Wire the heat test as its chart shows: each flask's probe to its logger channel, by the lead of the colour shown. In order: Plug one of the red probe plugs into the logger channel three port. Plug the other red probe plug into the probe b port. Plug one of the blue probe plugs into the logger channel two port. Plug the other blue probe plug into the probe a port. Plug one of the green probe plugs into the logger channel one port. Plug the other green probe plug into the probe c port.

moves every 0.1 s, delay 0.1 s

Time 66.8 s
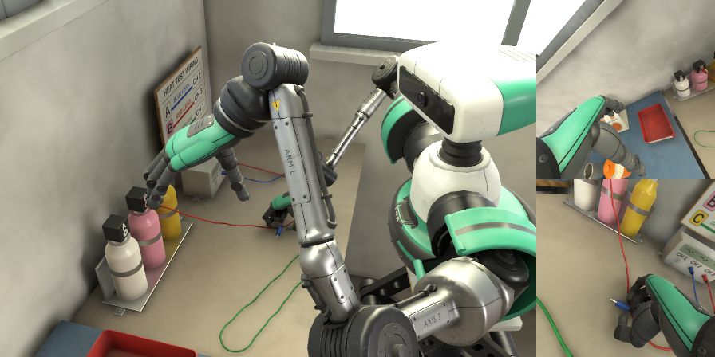C537 R509746512495598481404500526015t518526606i517569608m506543574r490541566l479539560e587645555 L474607382499600500600501495096t515512623i521394624m504394625r487393622l472396602e525621328

R500493500
hold
R500499500
hold
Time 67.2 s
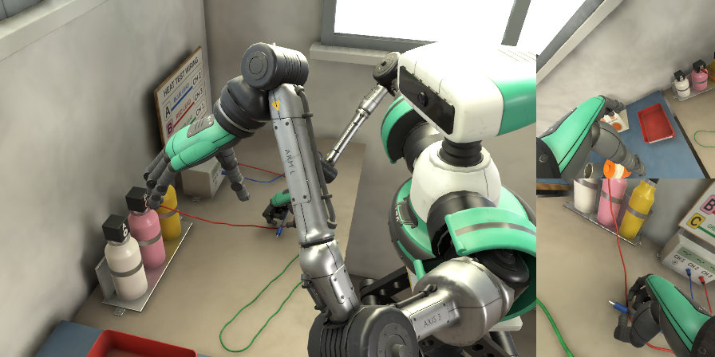C537 R509744512495598481404500526014t518526606i517568607m506543574r490541566l479539560e588643555 L474607382499600500600501495096t515512623i521394624m504394625r487393622l472396602e525621328

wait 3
R500501500
R498504501500501500500
R497508502500502500500
R497511502500502500500
R499512501
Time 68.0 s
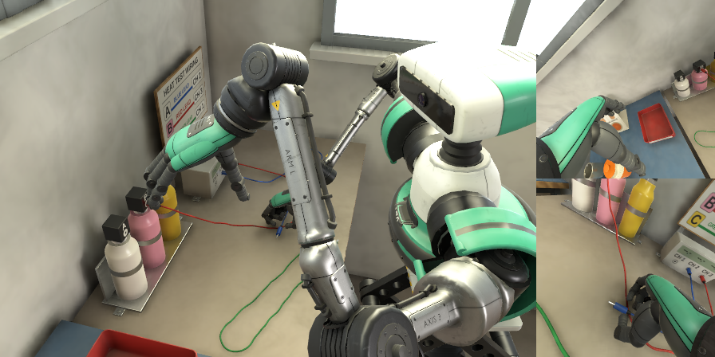C537 R508745512494598481404500528014t518526606i517568607m506543574r490541566l479539560e587645555 L474607382499600500600501495096t515512623i521394624m504394625r487393622l472396602e525621328

R500510500500501500500
R500507500
hold
Ri500500501
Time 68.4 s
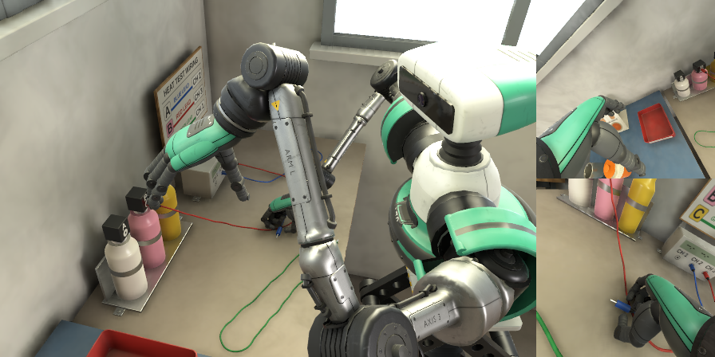C537 R507749513494598481404500529014t518526606i517567607m506543574r490541566l479539560e587648554 L474607382499600500600501495096t515512623i521394624m504394625r487393622l472396602e525621328

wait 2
R501502499t500503500i500498501
R501502498t500505500i500496501
hold
R501502498t500503500i500501501
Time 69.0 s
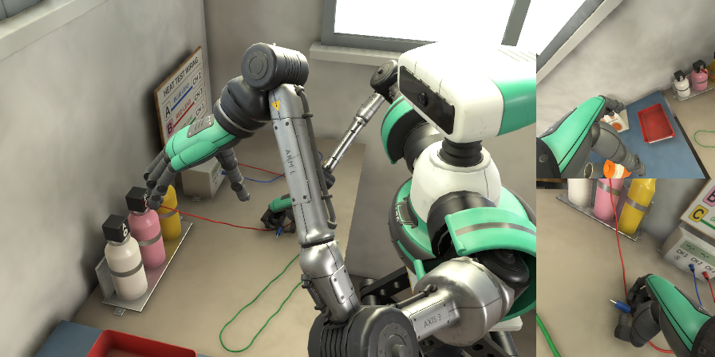C537 R507749513494598481404500529011t517529607i517566607m506543574r490541566l479539560e586649554 L474607382499600500600501495096t515512623i521394624m504394625r487393622l472396602e525621328

Rt500502500
hold
Rt500502500
Rt500502500
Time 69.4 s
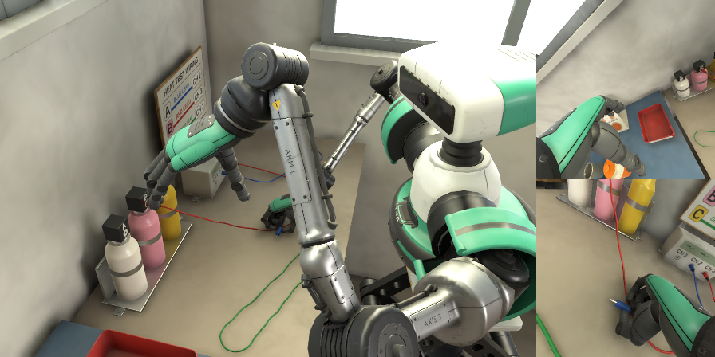C537 R507750513494598481404500530007t517532607i518566607m506543574r490541566l479539560e586649554 L474607382499600500600501495096t515512623i521394624m504394625r487393622l472396602e525621328

Rt500502500
Rt500502500
hold
hold
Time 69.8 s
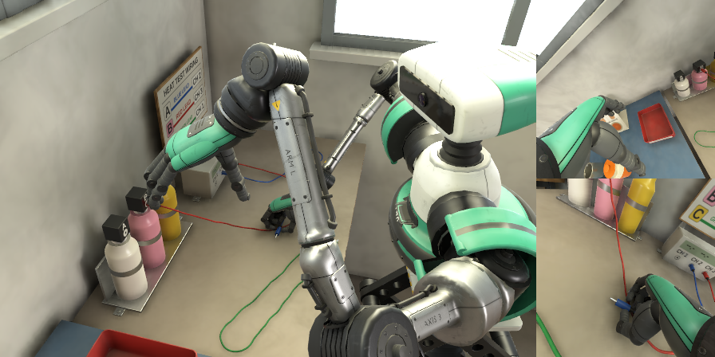C537 R507750513494598481404500530005t518534607i518566607m506543574r490541566l479539560e586649554 L474607382499600500600501495096t515512623i521394624m504394625r487393622l472396602e525621328

Rt500501500
Rt500497499i500500501
Rt500500498i500497500m500500499r500500499l500500498
Rt500502500i500496501m500500501r499500500l501500500
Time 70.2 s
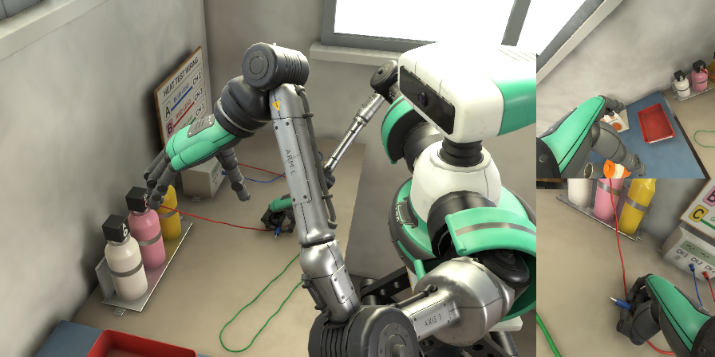C537 R507750513494598481404500530005t518535606i518566607m506543574r490541566l479539560e586649554 L474607382499600500600501495096t515512623i521394624m504394625r487393622l472396602e525621328

Rm500500501
Rt500500501i500501501l500500501
Rt500500499i500498500m500500499r500500499l500500499
Rt501504497i501494498m500500497r501500497l500500497
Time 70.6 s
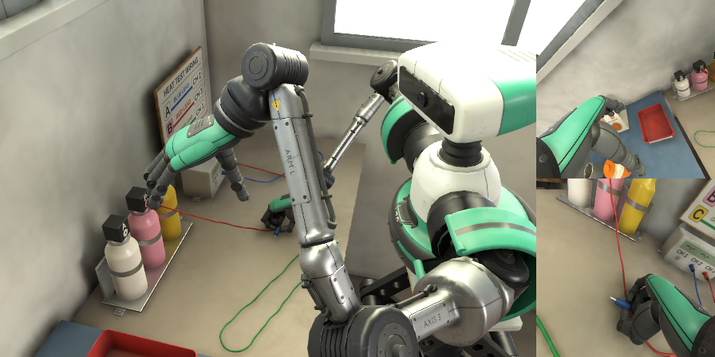C537 R507749513494598481404500530003t518536606i518564607m506543574r490540566l479539560e586649554 L474607382499600500600501495096t515512623i521394624m504394625r487393622l472396602e525621328

Rt501507496i502491497l501500497
Rt500505497i501494497r500500498l501500499
R501500500t500497501i500500499m500500501r500500501l501500501
R501499500t499491503i499505502m500500502r500500502l500500502
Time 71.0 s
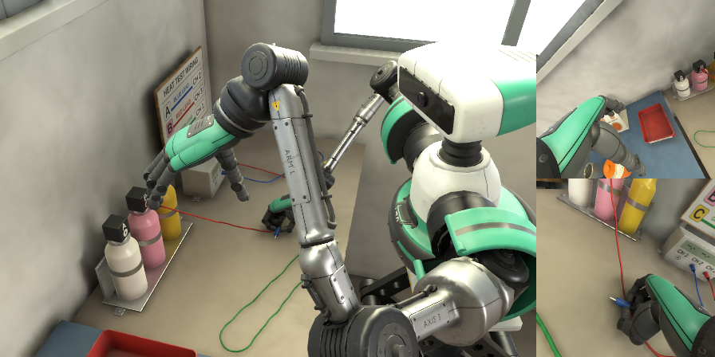C537 R507750512494598481404500529000t518538604i519561606m506543571r490540563l479539557e586649554 L474607382499600500600501495096t515512623i521394624m504394625r487393622l472396602e525621328

R501499500t499489502i499506502m500500502r500500502
R501498499i498507502m500501502r500500502
R500498500i499505502l500500501
R499498500i499504501
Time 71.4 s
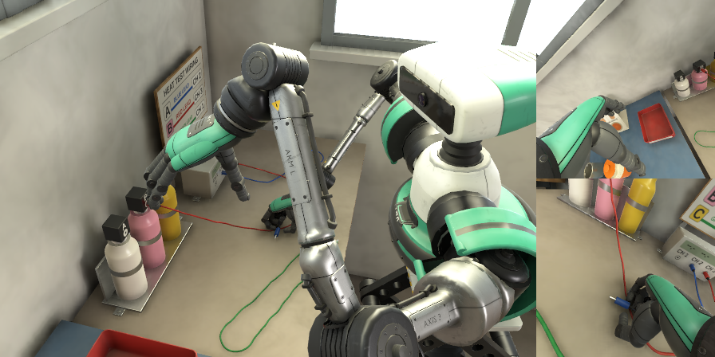C537 R507749512494598481404500529012t517527606i518566607m506543574r490540566l479539559e587648554 L474607382499600500600501495096t515512623i521394624m504394625r487393622l472396602e525621328

R500497500
R500494500
R500490500i500499500
R500489500i500498500
